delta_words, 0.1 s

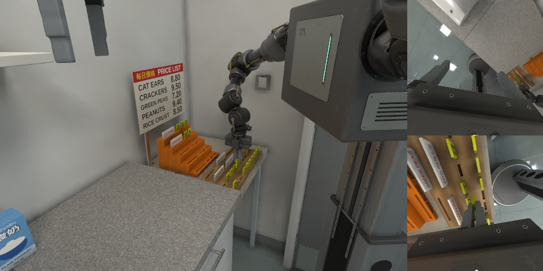R 146 529 973, -1 100 0, 89 1 -46, 5. L -169 13 359, 0 100 0, -3 0 100, 110. Base. Camera 1435, -1 38 92, 100 2 0

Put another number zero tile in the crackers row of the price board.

R left 28 up 28 away 39 tipaway 0 close 5 L away 1
